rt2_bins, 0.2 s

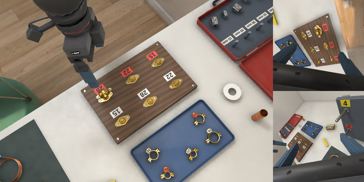R 596 -404 291, 86 11 -49, -5 -95 -31, 110. L 751 -58 190, 17 -14 -98, -1 99 -15, 110. Camera 860 -332 708, -2 36 -93, 100 3 -1

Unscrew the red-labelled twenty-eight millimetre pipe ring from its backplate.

0 128 128 128 128 128 128 0 125 121 117 147 136 65 0
